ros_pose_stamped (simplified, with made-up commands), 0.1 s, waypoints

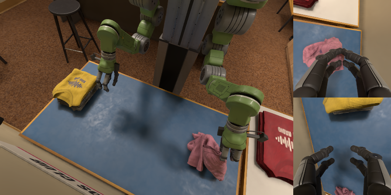R 426 -227 1020, 34 0 -94, -94 -1 -34, 43, tips 19 -30 147, 18 30 147, -18 29 147, -18 -30 147. L 530 362 1050, 32 32 -89, 94 -1 34, 0, tips 18 3 147, 18 -6 149, -18 -7 148, -18 8 148. Base. Camera 763 94 1615, -51 -17 -85, -40 91 6
right_pose: {position: {x: 0.4258, y: -0.2271, z: 1.0200}, orientation: {x: -0.700, y: 0.692, z: -0.122, w: 0.122}}
right_gripper: {position: 0.0432}
right_thumb: {thumb_x: 0.0188, thumb_y: -0.0296, thumb_z: 0.1468}
right_index: {index_x: 0.0184, index_y: 0.0295, index_z: 0.1469}
right_middle: {middle_x: -0.0184, middle_y: 0.0293, middle_z: 0.1469}
right_ring: {ring_x: -0.0184, ring_y: -0.0295, ring_z: 0.1468}
left_pose: {position: {x: 0.5301, y: 0.3621, z: 1.0501}, orientation: {x: 0.671, y: 0.703, z: 0.234, w: 0.007}}
left_gripper: {position: 0.0000}
left_thumb: {thumb_x: 0.0180, thumb_y: 0.0033, thumb_z: 0.1470}
left_index: {index_x: 0.0184, index_y: -0.0057, index_z: 0.1486}
left_middle: {middle_x: -0.0184, middle_y: -0.0071, middle_z: 0.1480}
left_ring: {ring_x: -0.0184, ring_y: 0.0079, ring_z: 0.1478}
base: {forward: 0.0000, left: 0.0000, turn_left: 0.000}

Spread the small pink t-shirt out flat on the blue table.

right_pose: {position: {x: 0.4254, y: -0.2266, z: 1.0197}, orientation: {x: -0.700, y: 0.692, z: -0.122, w: 0.122}}
right_gripper: {position: 0.0431}
right_thumb: {thumb_x: 0.0188, thumb_y: -0.0297, thumb_z: 0.1468}
right_index: {index_x: 0.0184, index_y: 0.0297, index_z: 0.1469}
right_middle: {middle_x: -0.0184, middle_y: 0.0295, middle_z: 0.1469}
right_ring: {ring_x: -0.0184, ring_y: -0.0297, ring_z: 0.1468}
left_pose: {position: {x: 0.5257, y: 0.3395, z: 1.0806}, orientation: {x: 0.665, y: 0.705, z: 0.243, w: 0.049}}
left_thumb: {thumb_x: 0.0181, thumb_y: -0.0244, thumb_z: 0.1288}
left_index: {index_x: 0.0184, index_y: 0.0363, index_z: 0.1177}
left_middle: {middle_x: -0.0184, middle_y: 0.0334, middle_z: 0.1185}
left_ring: {ring_x: -0.0184, ring_y: -0.0320, ring_z: 0.1191}
base: {forward: 0.0002, left: 0.0000, turn_left: 0.000}
